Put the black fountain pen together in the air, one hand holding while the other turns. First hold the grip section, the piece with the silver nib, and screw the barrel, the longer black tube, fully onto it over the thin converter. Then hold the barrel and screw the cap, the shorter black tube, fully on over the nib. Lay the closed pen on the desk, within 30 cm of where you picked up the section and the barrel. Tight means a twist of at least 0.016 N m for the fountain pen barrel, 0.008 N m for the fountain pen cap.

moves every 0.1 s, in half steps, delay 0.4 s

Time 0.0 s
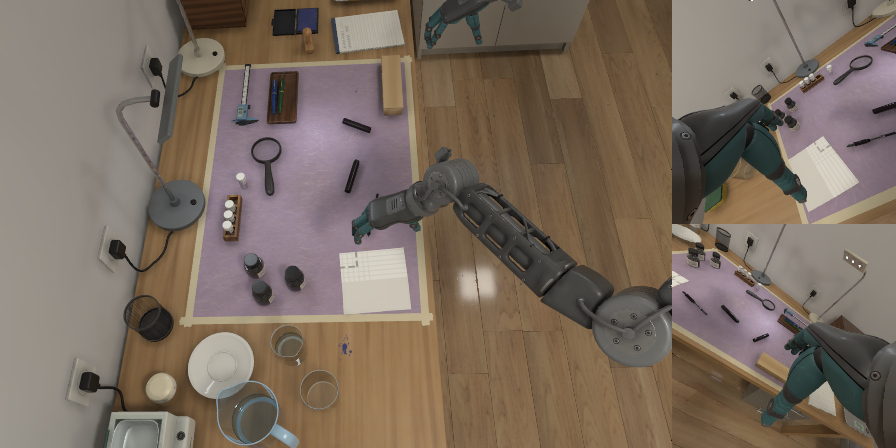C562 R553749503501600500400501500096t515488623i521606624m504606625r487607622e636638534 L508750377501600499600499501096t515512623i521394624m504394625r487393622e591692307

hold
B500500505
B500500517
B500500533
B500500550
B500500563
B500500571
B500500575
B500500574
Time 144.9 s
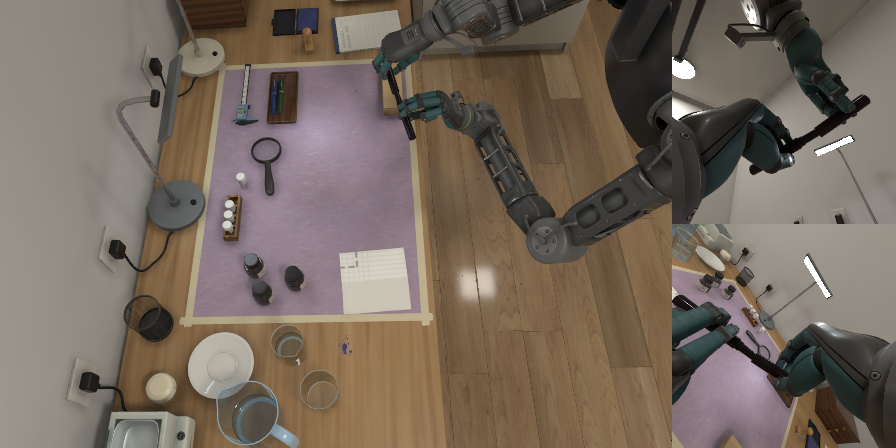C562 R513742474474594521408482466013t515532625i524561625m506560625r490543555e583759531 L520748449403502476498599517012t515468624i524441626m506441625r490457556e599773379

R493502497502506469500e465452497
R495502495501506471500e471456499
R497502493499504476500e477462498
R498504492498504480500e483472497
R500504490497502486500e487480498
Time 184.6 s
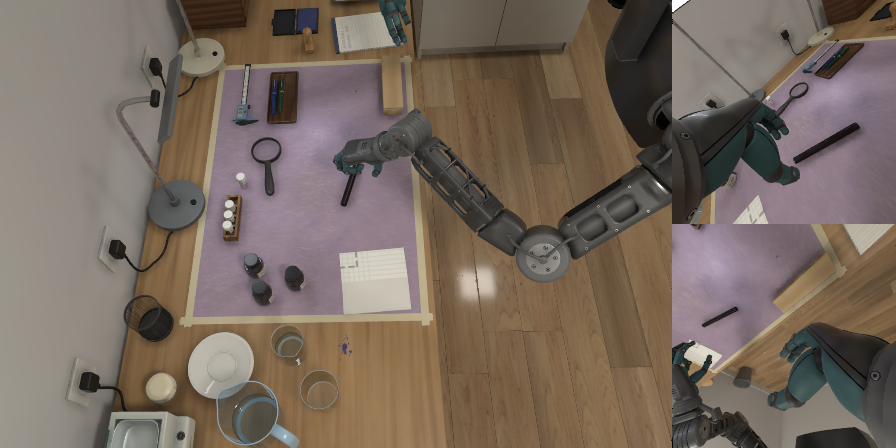C562 R519739504528515405517596521060t515509624i523584626m506584625r490540566e587721573 L494777431497600501596504473055t515488624i524418625m506418625r490460566e583752363

hold
hold
hold
hold
hold
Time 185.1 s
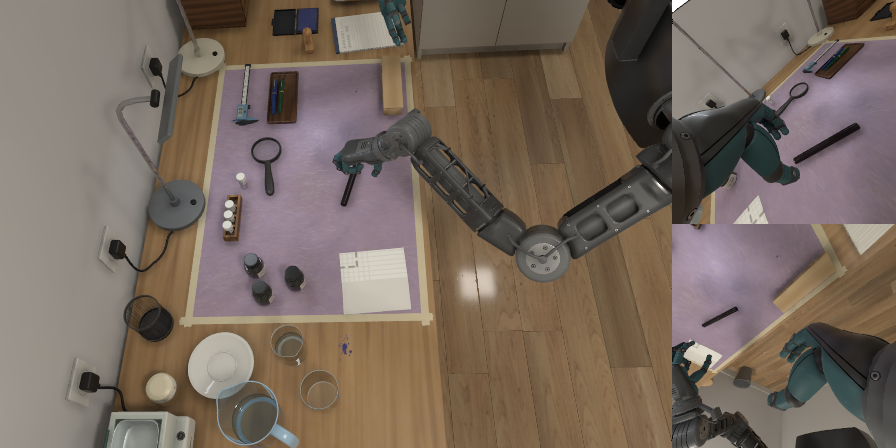C562 R519739504528515405517596521060t515509624i523584626m506584625r490540566e587721573 L494777431497600501596504473055t515488624i524418625m506418625r490460566e583752363

hold
hold
hold
hold
hold
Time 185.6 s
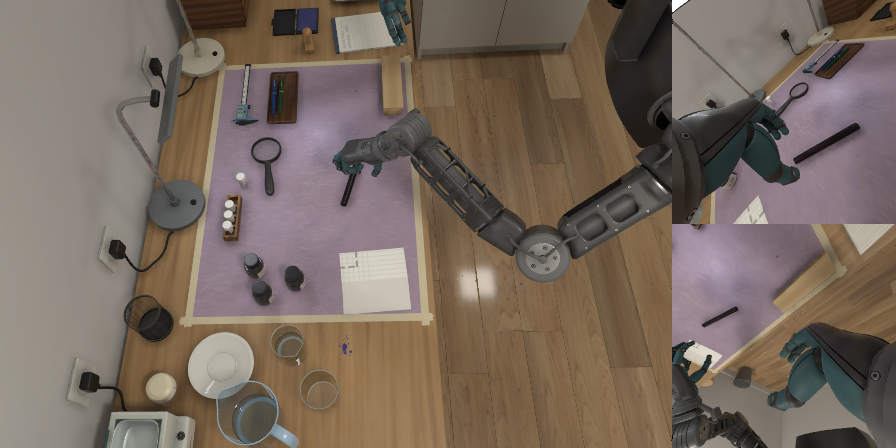C562 R519739504528515405517596521060t515509624i523584626m506584625r490540566e587721573 L494777431497600501596504473055t515488624i524418625m506418625r490460566e583752363

done
